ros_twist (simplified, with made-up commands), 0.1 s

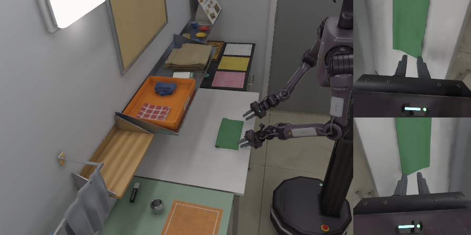R 492 -145 46, 76 10 -64, 64 0 77, 22. L 492 132 46, 76 -11 -64, -64 0 -77, 22. Base. Camera 362 1566 1324, 27 -76 -59, -96 -28 -8

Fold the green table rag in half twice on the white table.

right_twist: {linear: {x: -0.004, y: -0.003, z: 0.030}, angular: {x: 0.00, y: 0.00, z: 0.00}}
right_gripper: {position: 0.022}
left_twist: {linear: {x: -0.006, y: 0.002, z: 0.031}, angular: {x: 0.00, y: 0.00, z: 0.00}}
left_gripper: {position: 0.022}
cmd_vel: {linear: {x: 0.000, y: 0.000}, angular: {z: 0.00}}
